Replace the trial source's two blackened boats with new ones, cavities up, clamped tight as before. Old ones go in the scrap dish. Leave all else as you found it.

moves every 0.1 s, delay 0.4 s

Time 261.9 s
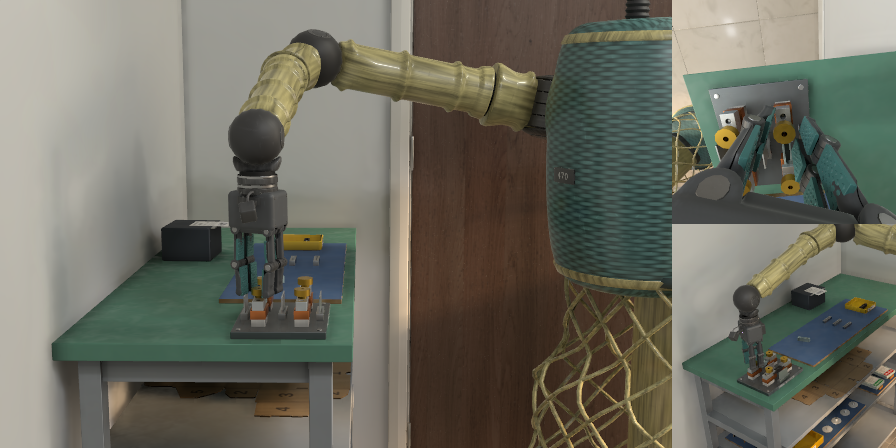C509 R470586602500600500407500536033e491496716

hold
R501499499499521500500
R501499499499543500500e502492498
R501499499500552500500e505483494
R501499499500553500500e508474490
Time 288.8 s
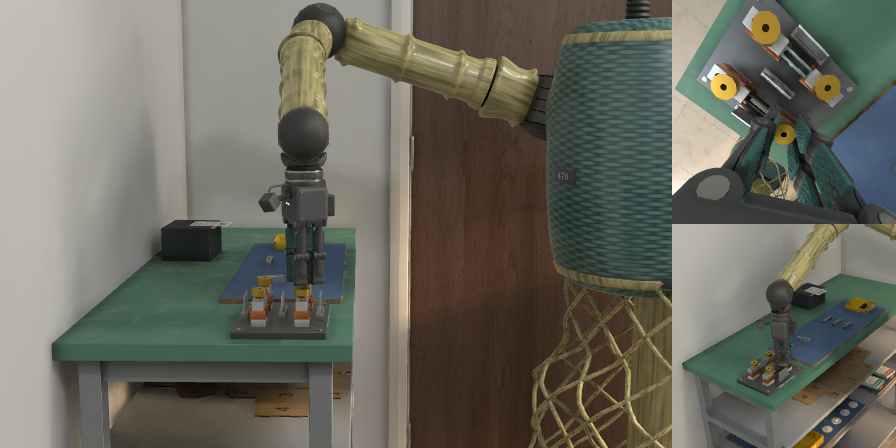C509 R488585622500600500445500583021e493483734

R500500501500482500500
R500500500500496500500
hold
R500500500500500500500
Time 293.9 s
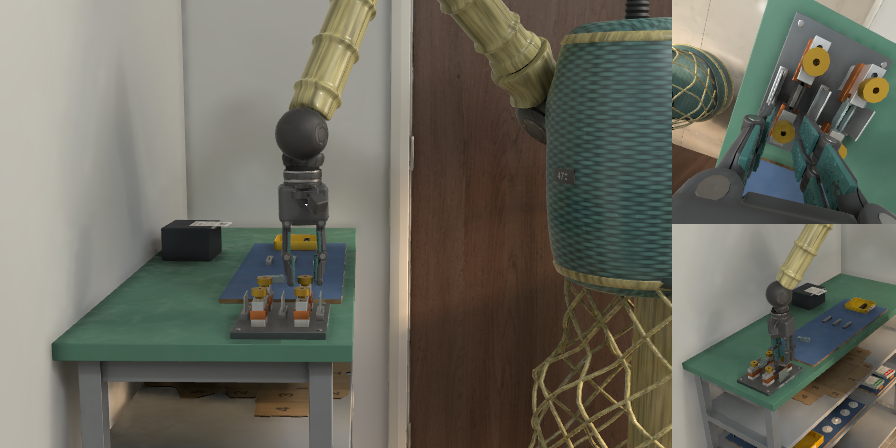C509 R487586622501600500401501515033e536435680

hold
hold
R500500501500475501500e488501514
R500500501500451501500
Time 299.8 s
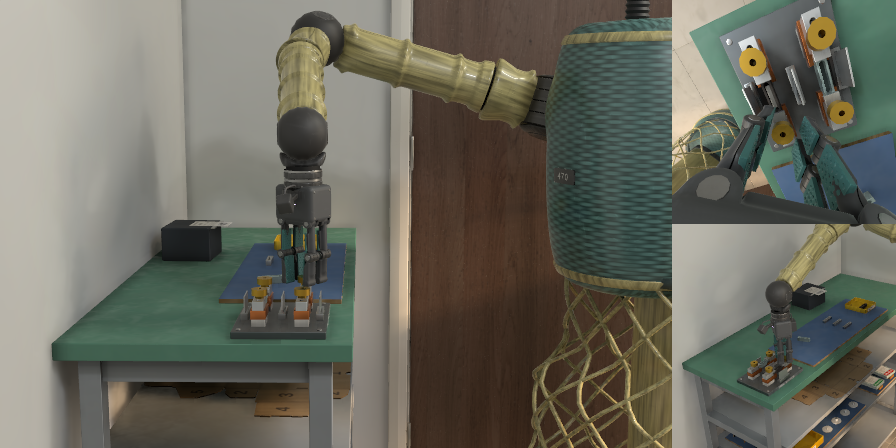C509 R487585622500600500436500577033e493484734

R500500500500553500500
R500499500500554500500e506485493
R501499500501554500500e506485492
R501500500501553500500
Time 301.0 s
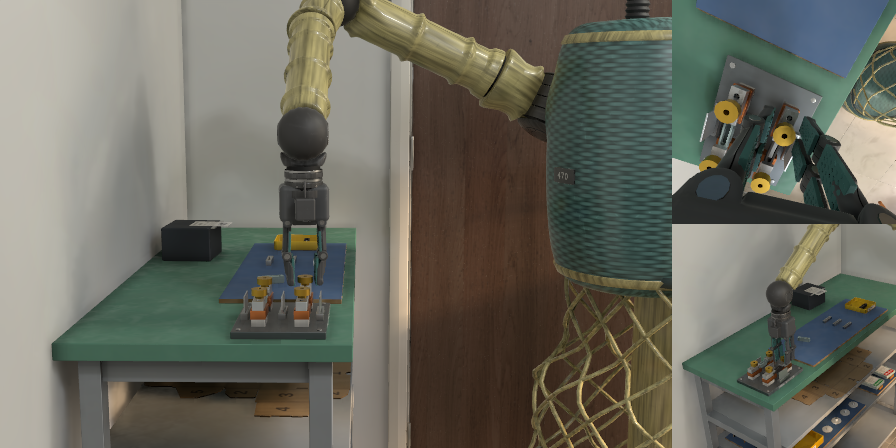C509 R487585622500600500599500488033e501463722

R501500500500558500500e518478478
R501499500501559500500
R500500500501558500500e522478473
R500499499500558500500
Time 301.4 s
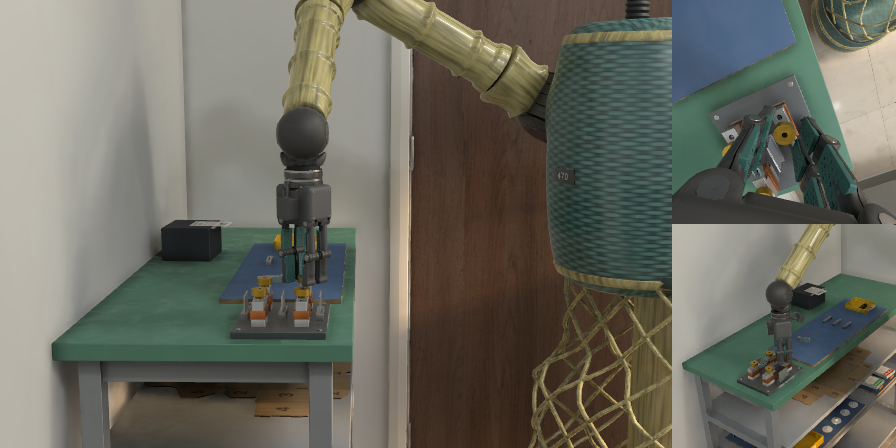C509 R487585622500600499558500418033e508453714

R500500500500558500500e525480471
R501500500501558500500
R501500500501559500500e527484468
R500499499500559500500
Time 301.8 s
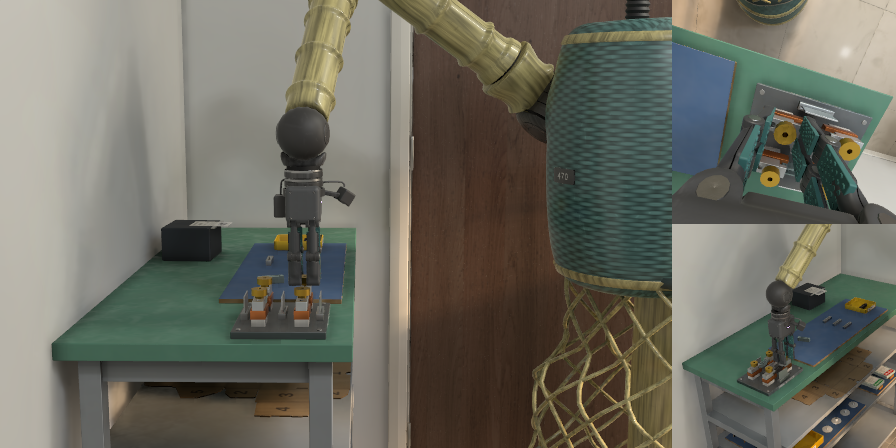C509 R487585622500600500475500403033e517444703

R500499500500558500500e527489469
R500499500501558500500
R501500500501558500485e528493467
R500500499500543500500
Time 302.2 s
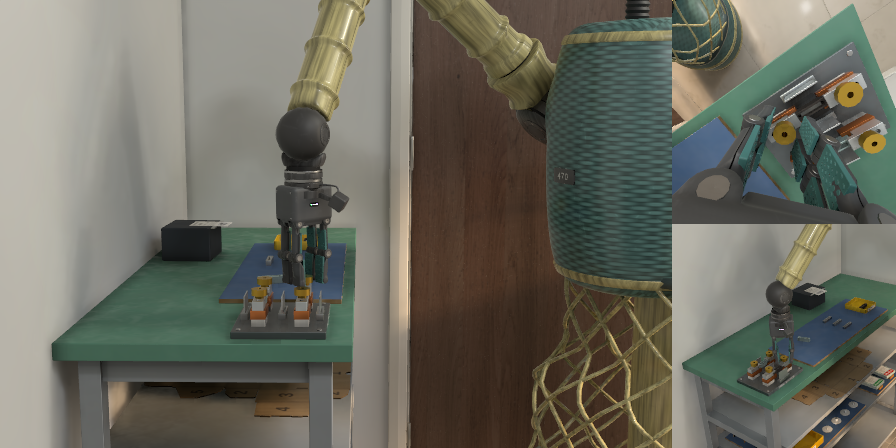C509 R487585622500600500410500457033e529437689

R500500500500519500500
hold
R500500501500500500500
hold
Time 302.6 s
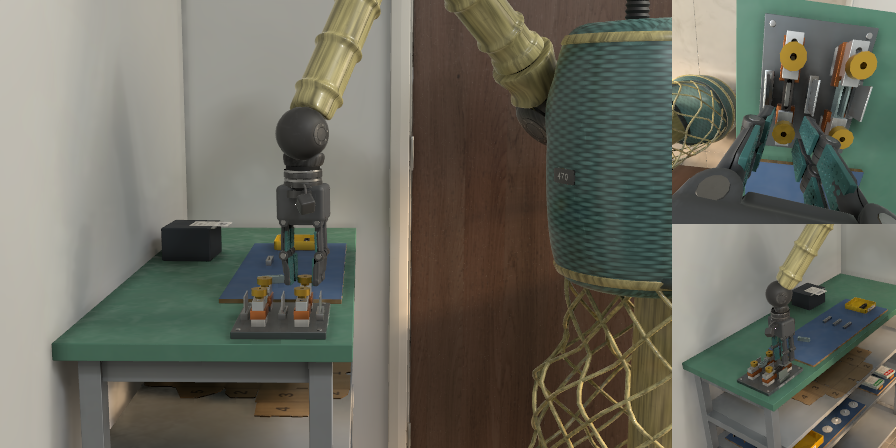C509 R488585622500600500408500539026e539434676

hold
R500500501500475500500
R500500501500451501500e478505526
R500500501500442500500
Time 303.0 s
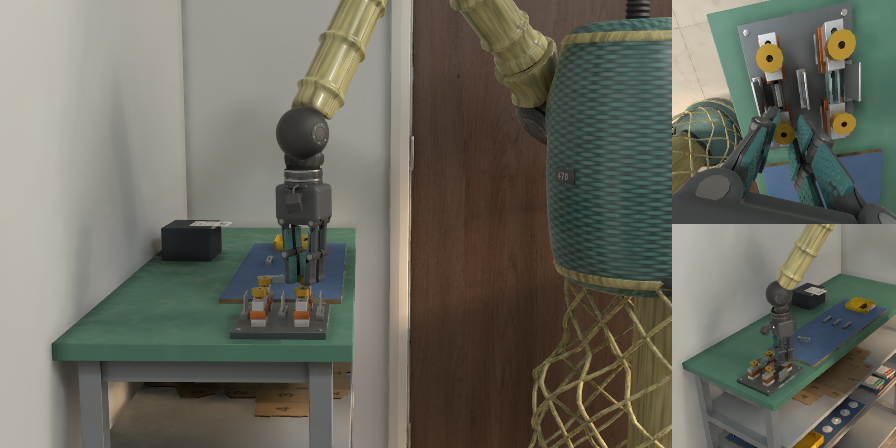C509 R487585622500600499412501548023e540434676

R500500501500441499500e469510535
R500500500500441499500
R500500500500441499500e468516536
R500500501499441499500
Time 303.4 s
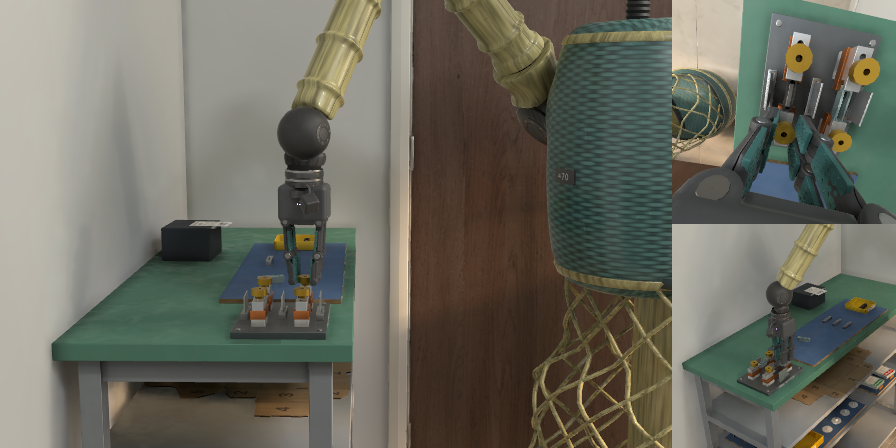C509 R488585622499600500400499493022e533435684

R500500501499441499500e471520535
R500500501500442499500e472522533
R500500500500442500500
R500500500500442499500e476524529
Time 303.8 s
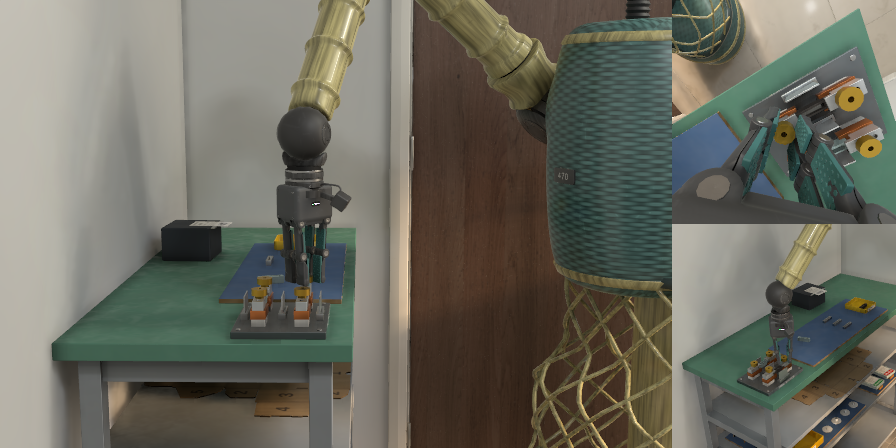C509 R487585622500600500442500419022e521441698

R500500501500442499500
R500500501499443499500e480525526
R500500501499443499500
R500500501500444500500e483525521
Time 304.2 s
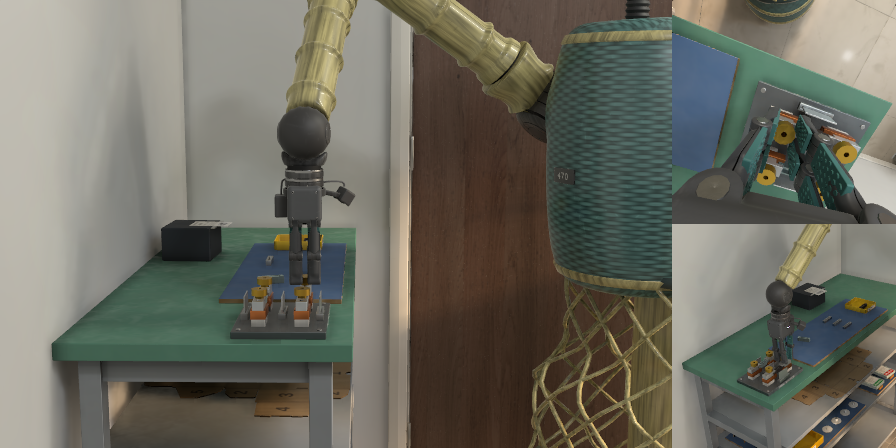C509 R487585622499600501524501403022e511450711

R500500501500444500500
R500501501500445499500
R500501501500447499500e489521514
R500501501500447500500
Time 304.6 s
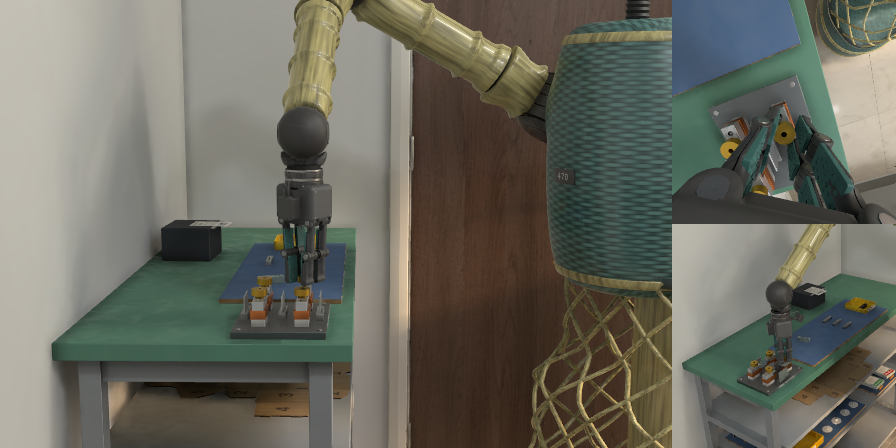C509 R488585622500600500589500454022e503460720

R500501501500446500500e490520512
R500501501500446500500
R500501501500447499500e492518510
R500501501500447499500
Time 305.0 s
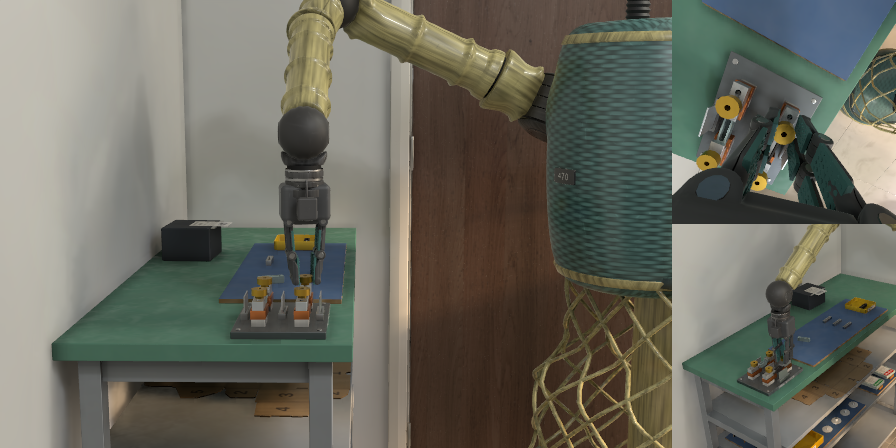C509 R488585622500600500595500532022e499469726

R500500500500447499500e494517507
R500500500500447500500
R500500501500447500500e495515506
R500500501500447500500
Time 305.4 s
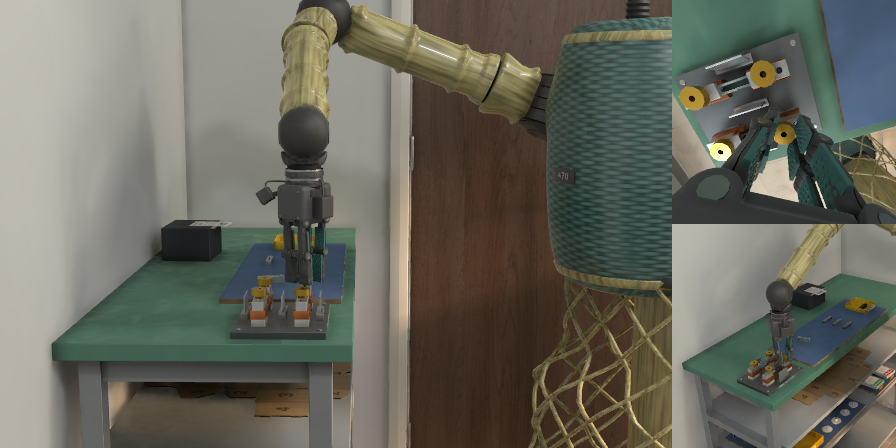C509 R488585622500600500543500590021e495476731

R500500501500447500500e495515506
R500500501500447500500
R500499501500447499500e497511505
R500498500500447499500e497511504
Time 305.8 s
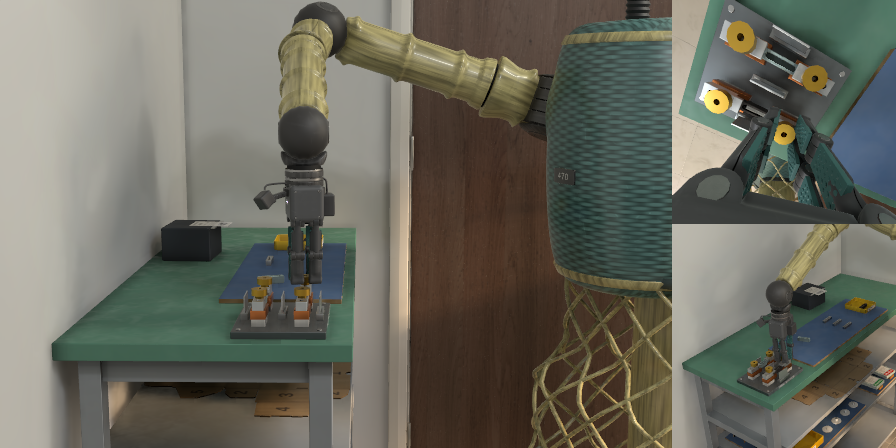C509 R488585622500600500466500594021e493482733

R500498500500456500500
R500499501500477500500
hold
hold
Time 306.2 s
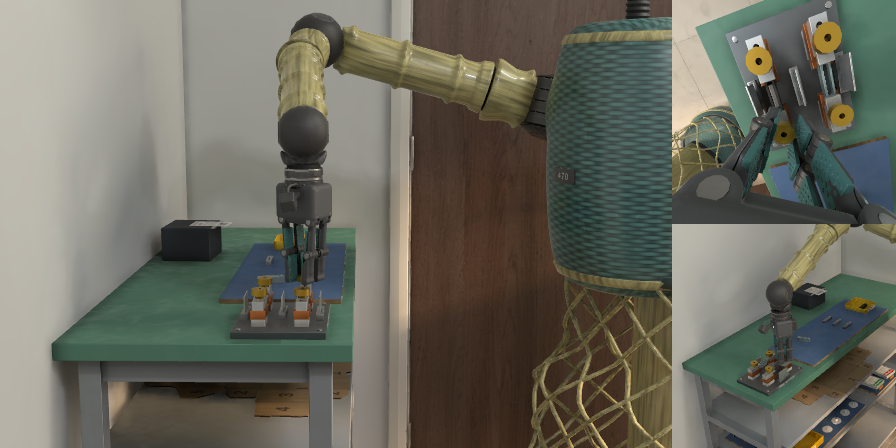C509 R487584622500600500409500542021e492488736

hold
R500492502501507500500e501496502
R500485505501515501500e503490505
R501488509500529500500e504488508
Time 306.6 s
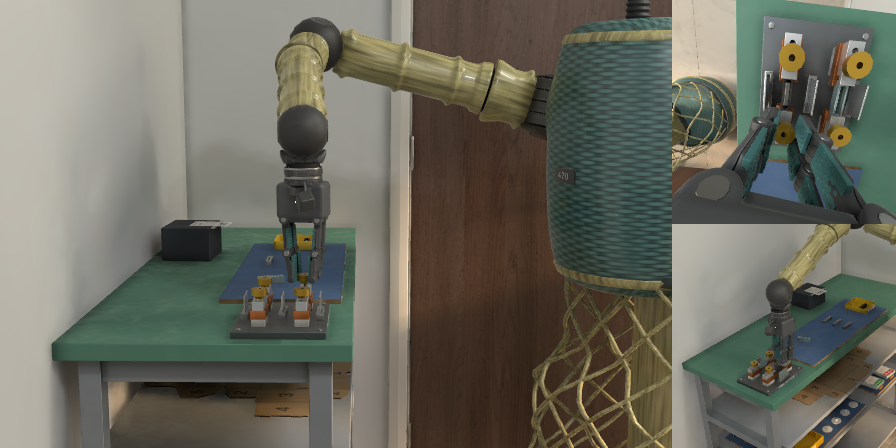C509 R487584622500600499403501522021e491489736

R502497513500541500500e504489510
R500502515500547500500e504489510
R500504516501548500500e504489510
R500503516501548500500e504489510
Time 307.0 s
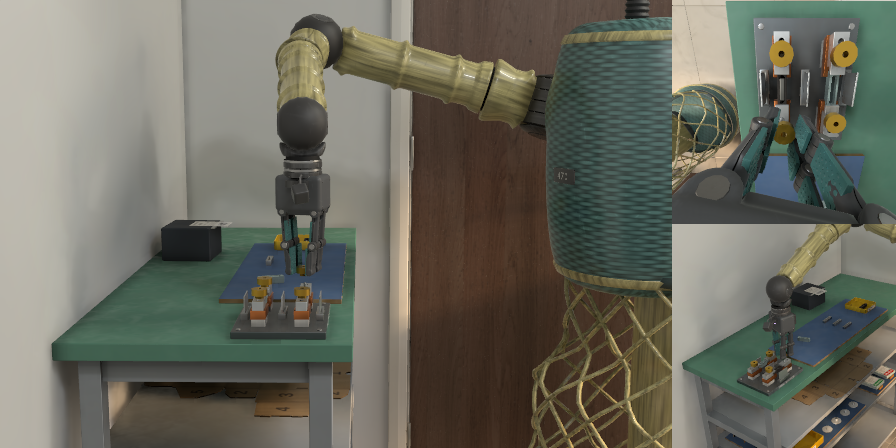C509 R487580624500600500410500544021e492485739

R500502516500549500500e504489510
R500502516500548500500e505488510
R500503516500548500500e505489509
R500503516501548500500e505489509
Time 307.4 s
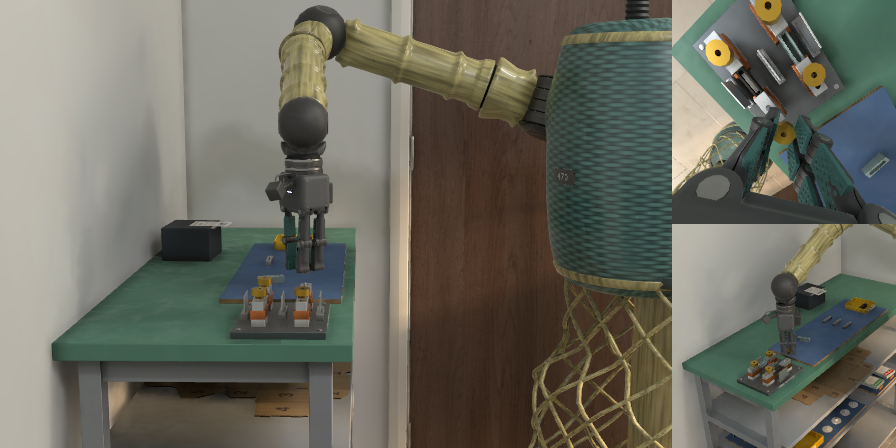C509 R487582631500600500461500592021e494481743

R500502516501548500500e505488508
R500503515500548500500e506488508
R499503515500548500500e506488508
R500504516501549500500e506488507
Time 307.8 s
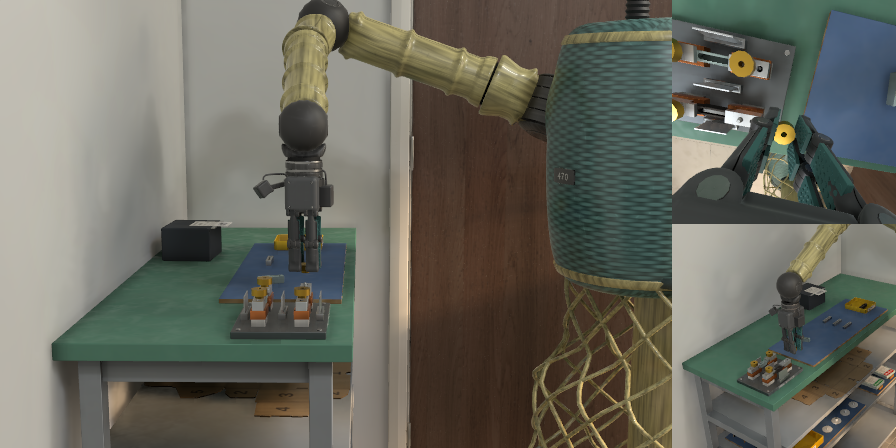C509 R487583638500600500531500595021e496476747

R500505516501548500500e506488506
R500511515500548500500e505490504
R500517514500545501500e503493501
R500521510501531500500e499500497
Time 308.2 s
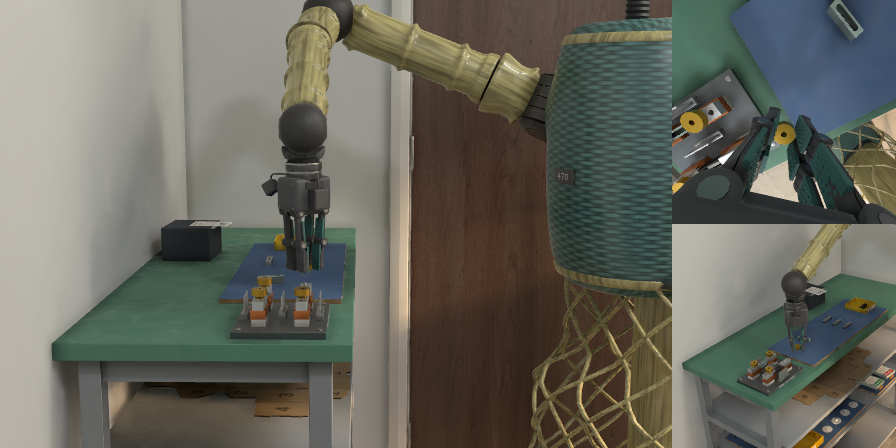C509 R487585645500600500586500551021e499471751

R500522505501516500500e496506495
R500517502500506500500
R501512501
hold
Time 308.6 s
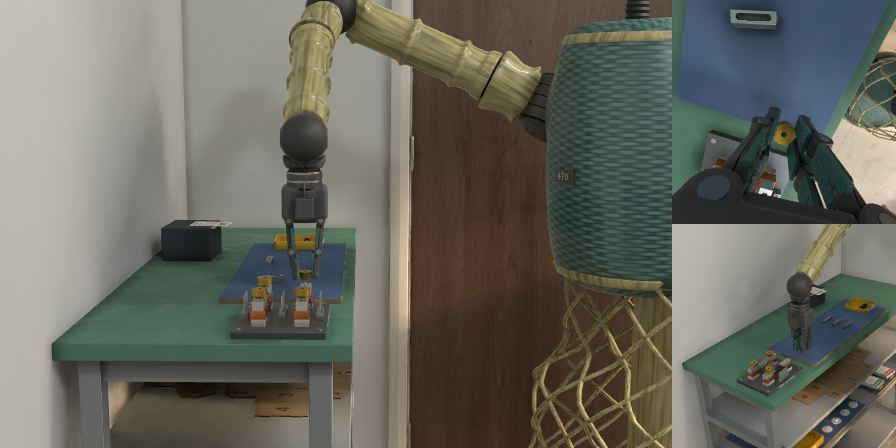C509 R487591651500600500600500492021e500469751

R500501499
hold
hold
R500500500500500500512
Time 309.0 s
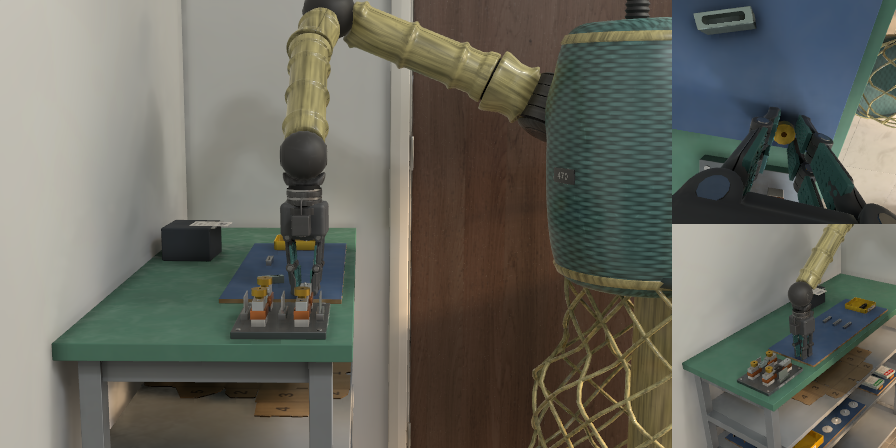C509 R487597651500600500599500487021e499471750

hold
hold
hold
R501493499
R501481499500501500500
